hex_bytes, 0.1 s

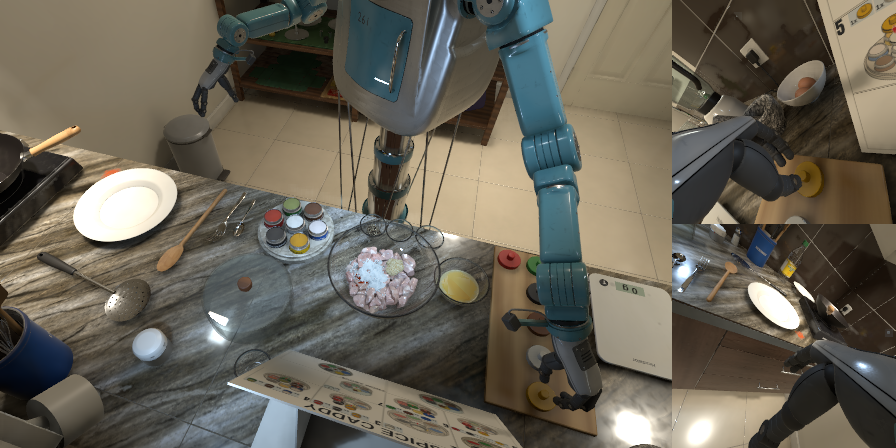R -372 693 1041, 0 100 0, -79 0 -61, 96, tips 15 -12 123, 21 106 124, 4 106 125. L 387 720 203, 0 100 0, -47 0 88, 22, tips 15 -28 124, 24 -65 125, 6 -66 125. Base. Camera 796, -1 78 63, 100 1 0

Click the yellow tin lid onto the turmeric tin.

80080080080080080000080080080080080080080080080080080083C800800800C42800800800800800800800800800800800800
